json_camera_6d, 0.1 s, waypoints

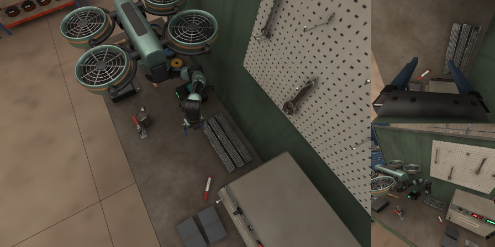R 43 35 992, 7 42 91, 89 -44 14, 80. Camera 1200, -7 -42 -91
{"arm": {"position": [0.043, 0.035, 0.992], "rotation": [-0.454, -0.796, 0.400, 0.888, -0.439, 0.135], "gripper": 0.080}}

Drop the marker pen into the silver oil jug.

{"arm": {"position": [0.045, 0.037, 0.994], "rotation": [-0.454, -0.796, 0.400, 0.888, -0.439, 0.135], "gripper": 0.080}}
